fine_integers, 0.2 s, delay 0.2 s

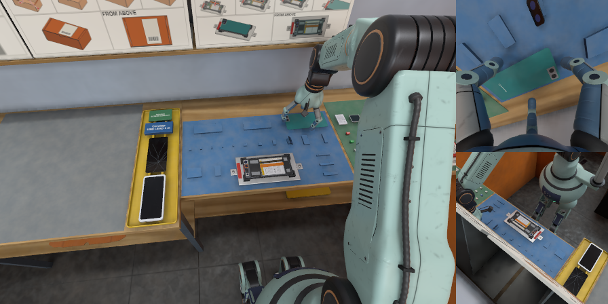R 558 -129 864, 2 0 -100, 85 52 2, 104, tips 0 -60 147, 52 30 147, -52 30 146. Base. Camera 43 203 1488, 53 -6 -85, -10 -99 0
55800,-12926,86388,15237,27288,152,10379,0,-6005,14673,5194,2994,14703,-5174,2977,14625,0,0,0

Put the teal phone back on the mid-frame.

56005,-12967,85953,15157,27264,182,10415,0,-5991,14633,5234,3027,14704,-5235,3001,14616,1,1,0
